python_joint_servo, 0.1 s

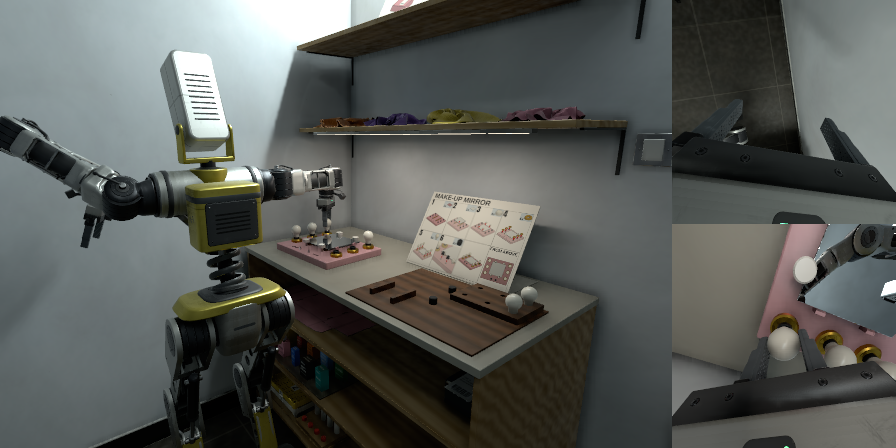R joints 83 73 -90 47 -87 84 117, 402 -647 88, 0 0 -100, -60 80 0, 40. L joints 139 44 -144 122 -84 74 -48, 392 286 169, 12 32 -94, 94 -34 0, 110. Torso joints 385. Base. Camera -1069 354 493, 79 -57 -22, -58 -81 -1
right.servo_j([1.456, 1.277, -1.579, 0.819, -1.515, 1.459, 2.039])
right.gripper.move(0.040)
left.servo_j([2.419, 0.773, -2.508, 2.129, -1.471, 1.299, -0.833])
left.gripper.move(0.110)
torso.move(0.385)
base.move(0.000, 0.000, 0.000)

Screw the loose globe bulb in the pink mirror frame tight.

right.servo_j([1.497, 1.274, -1.649, 0.815, -1.486, 1.448, 2.559])
right.gripper.move(0.036)
left.servo_j([2.420, 0.772, -2.507, 2.128, -1.468, 1.301, -0.834])
